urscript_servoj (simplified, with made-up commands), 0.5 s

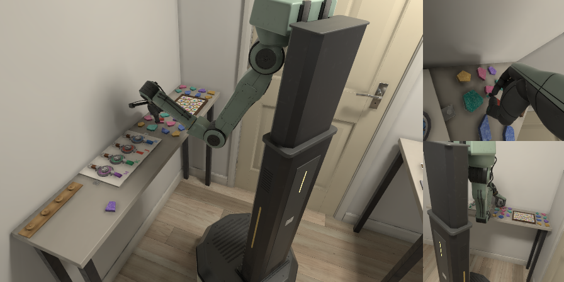R joints -37 18 105 -40 -105 42, 567 209 43, -4 -17 -99, 91 -42 3, 0, tips 22 41 129, 25 66 131, 8 54 76, -13 51 68. Torso joints 626. Base. Camera -522 680 787, 64 -48 -60, -58 -81 3
servoj([-0.6406, 0.3167, 1.8245, -0.6905, -1.8363, 0.7244])
rq_move(255)
set_thumb([0.022, 0.041, 0.129])
set_index([0.025, 0.066, 0.131])
set_middle([0.008, 0.054, 0.076])
set_ring([-0.013, 0.051, 0.068])
set_torso([0.626])
set_base([0.000, 0.000, 0.0000])

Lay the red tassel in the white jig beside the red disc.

servoj([-0.7533, 0.3571, 1.7619, -0.7521, -1.9642, 0.9031])
set_thumb([0.023, 0.050, 0.125])
set_index([0.026, 0.059, 0.127])
set_middle([0.008, 0.053, 0.076])
